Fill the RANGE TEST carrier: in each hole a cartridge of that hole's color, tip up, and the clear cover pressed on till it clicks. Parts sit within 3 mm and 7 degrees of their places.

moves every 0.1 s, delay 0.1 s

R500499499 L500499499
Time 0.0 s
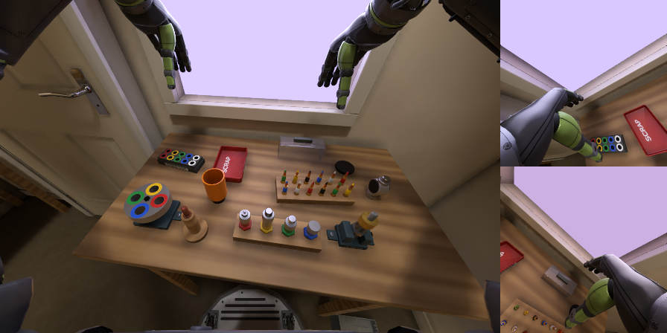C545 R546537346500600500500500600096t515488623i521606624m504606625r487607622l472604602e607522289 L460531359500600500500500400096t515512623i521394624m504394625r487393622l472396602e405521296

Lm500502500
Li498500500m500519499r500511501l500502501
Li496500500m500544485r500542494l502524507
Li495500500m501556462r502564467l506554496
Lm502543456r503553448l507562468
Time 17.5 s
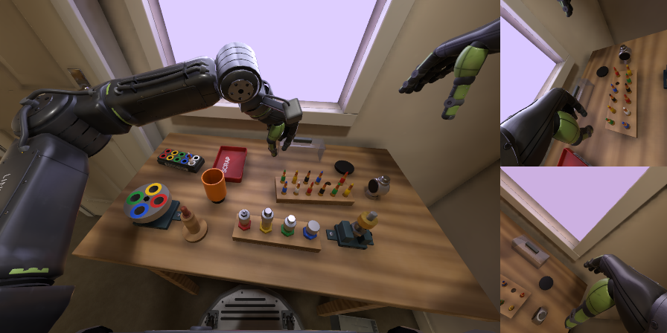C545 R590537336500600500500500600096t515488623i521606624m504606625r487607622l472604602e627535265 L523569334501600501420502439010t515471625i515436626m507456574r490460566l479461560e428537312

L550506489
L543510490
L533512491500500500500
L519513495
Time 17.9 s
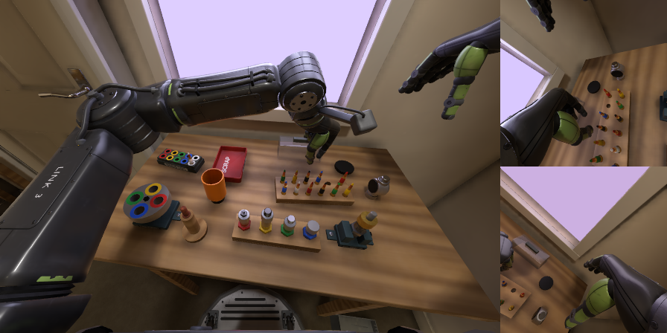C545 R590537336500600500500500600096t515488623i521606624m504606625r487607622l472604602e627535265 L545572330500600500420500439010t515471625i515436626m507456574r490460566l479461560e449536314

L508512497
L502507499
L500502499
hold
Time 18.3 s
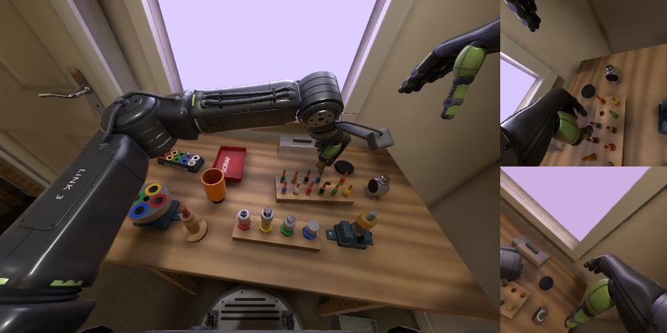C545 R590537336500600500500500600096t515488623i521606624m504606625r487607622l472604602e627535265 L551577329500600500420500439010t515471625i515436626m507456574r490460566l479461560e454539314

hold
hold
hold
L498502499
L498508499
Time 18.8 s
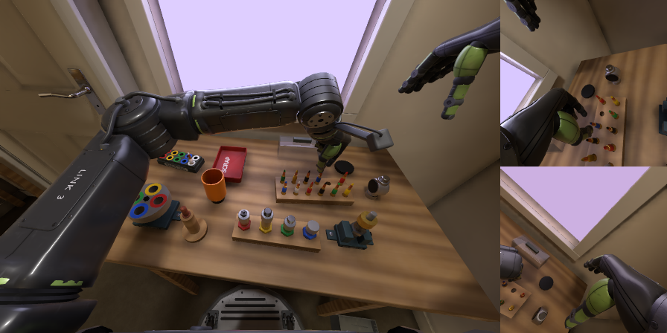C545 R590537336500600500500500600096t515488623i521606624m504606625r487607622l472604602e627535265 L551577329500600500420500439010t515471625i515436626m507456574r490460566l479461560e454539314

L498515499
L499522499
L499523499
L499517499
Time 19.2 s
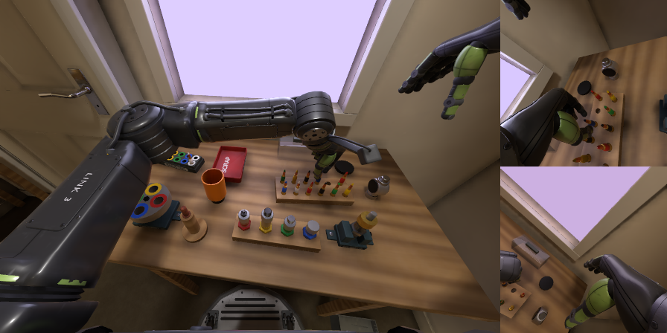C545 R590537336500600500500500600096t515488623i521606624m504606625r487607622l472604602e627535265 L550585329500600500420500440010t515471625i515436626m507456574r490460566l479461560e454543315

L499510499t500494500i500506500
L499504499
L499501499i500507500
Lt500495500i501507500
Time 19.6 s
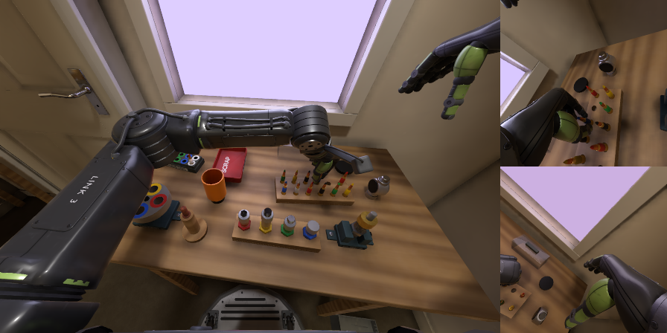C545 R590537336500600500500500600096t515488623i521606624m504606625r487607622l472604602e627535265 L550590329500600500420500439002t515466625i516441626m507456574r490460566l479461560e453546315

Lt500498499i500503499
Lt500495499i501506498m500500498r500500499l500500499
Lm500500497r500500497l500500498
L499496499t501493498i501507498l500500497
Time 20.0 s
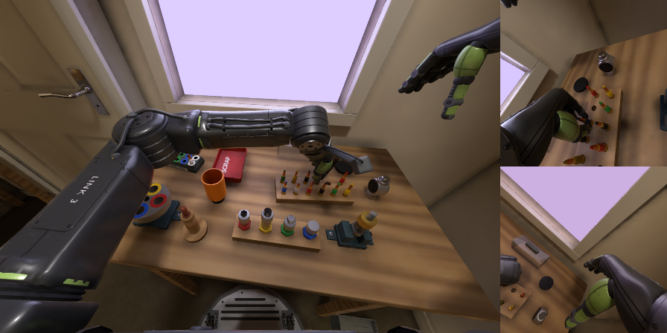C545 R590537336500600500500500600096t515488623i521606624m504606625r487607622l472604602e627535265 L550590329500600500420500439001t515466625i516442626m507456573r490460565l479461559e453546315

L499489499m500500497r500500497e501491499
L499479499e501477497
L499469499m500500497r500499498l500499498
L495464500
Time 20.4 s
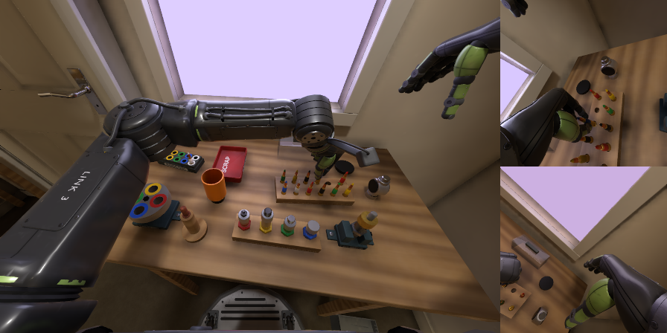C545 R590536336500600500500500600096t515488623i521606624m504606625r487607622l472604602e627535265 L550581329500600500420500439001t515465624i516442626m507456570r490460562l479461556e453538314

L488466502
L476470505
L463475507
L454480509
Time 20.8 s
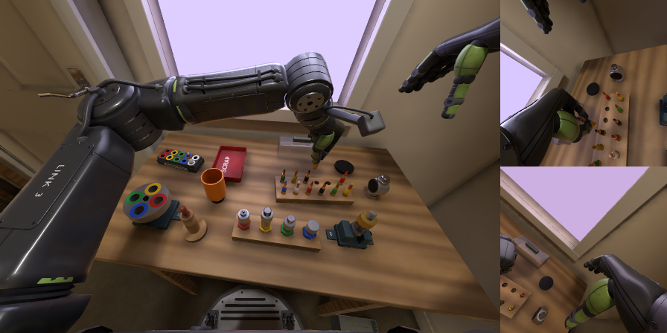C545 R590536336500600500500500600096t515488623i521606624m504606625r487607622l472604602e627535266 L543570330500600500420500439001t515465624i516442626m507456568r490459561l479460555e449534313

L450485509
L449489509500500500500
L449492510
L449494510500500500500
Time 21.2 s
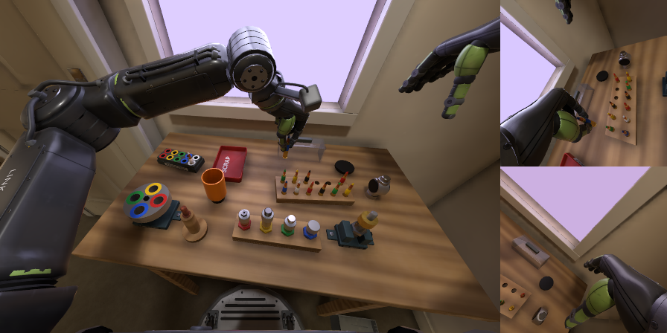C545 R590536336500600500500500600096t515488623i521606624m504606625r487607622l472604602e627535265 L519564335500600500421501439001t515465624i516442626m507456568r490459561l479460555e425535311

L449495510e458506487
L448497510500500500500e459505484
L448498510
L448499510
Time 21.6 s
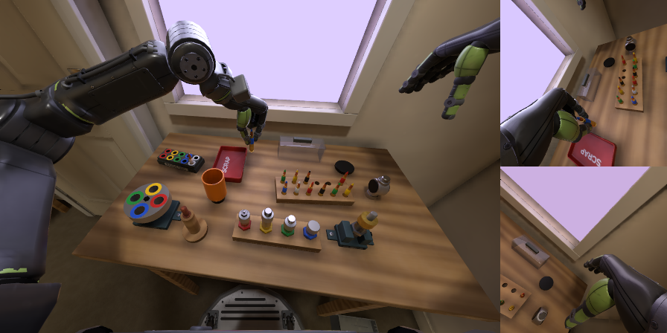C545 R590536336500600500500500600096t515488623i521606624m504606625r487607622l472604602e627535265 L497563340501600501421501439001t515465624i516443626m507456568r490459561l479460555e407539304

L449501510500500500500
L449503510
L448504510
L448506510
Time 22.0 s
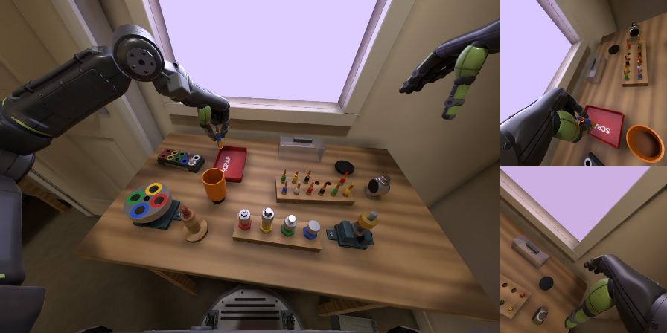C545 R591536336500600500500500600096t515488623i521606624m504606625r487607622l472604602e627535265 L477564344501600501420501439001t515465624i516443626m507456568r490459561l479460555e396543298

L449509510501500500500e475508476
L451513509
L455517508
L465523507
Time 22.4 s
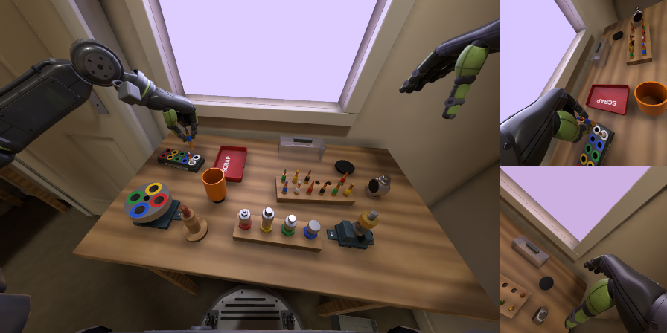C545 R591536336500600500500500600096t515488623i521606624m504606625r487607622l472604602e627535265 L456569349501600502420502439001t515465624i516443626m507456568r490459561l479460555e385547287

L479527504
L491525501
L497519499
L500512499
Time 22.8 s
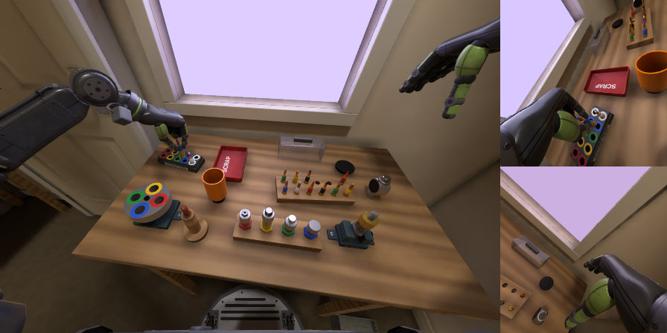C545 R591536336500600500500500600096t515488623i521606624m504606625r487607622l472604602e627535265 L448580351501600501420502440001t515465624i516443626m507456568r490459561l479460555e381553282

L500505499
L500500499
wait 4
L499499498
L499500498
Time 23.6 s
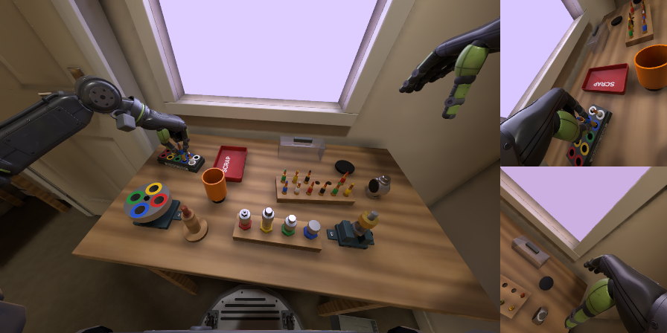C545 R591536336500600500500500600096t515488623i521606624m504606625r487607622l472604602e627535265 L448582351501600501420502439001t515465624i516443626m507456568r490459561l479460555e381554281

hold
L500501499
L500502500
L500503500
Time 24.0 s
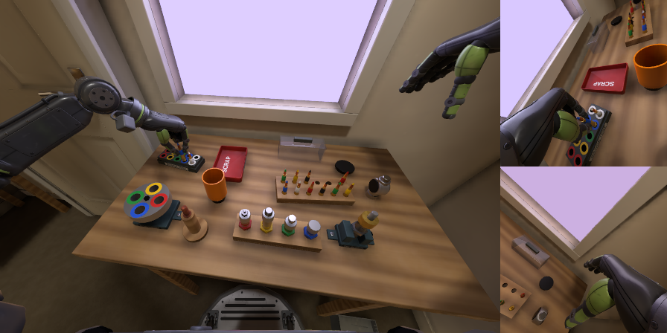C545 R591536336500600500500500600096t515488623i521606624m504606625r487607622l472604602e627535265 L447583351501600501420502439001t515465624i516443626m507456568r490459561l479460555e380554281

L500504499
L499504498
L499504498
L500504499
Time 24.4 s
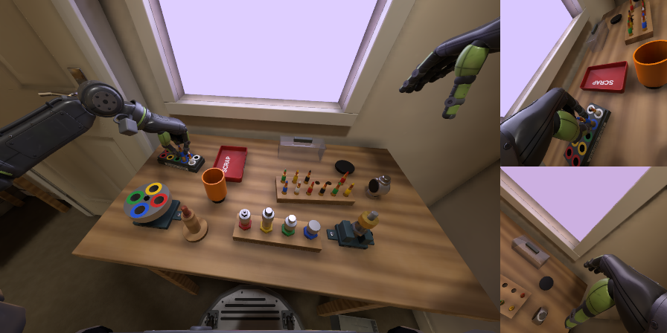C545 R591536336500600500500500600096t515488623i521606624m504606625r487607622l472604602e627535265 L447585351501600501420502439001t515465624i516443626m507456568r490459561l479460555e380555280

L500504499
L500504499
L500504499
L500504499
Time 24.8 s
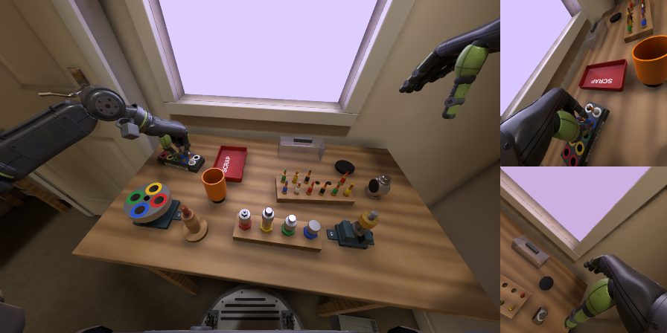C545 R591536336500600500500500600096t515488623i521606624m504606625r487607622l472604602e627535265 L447587351501600501420502439001t515465624i516443626m507456568r490459561l479460555e380556280

L499504499
L499503499
hold
hold
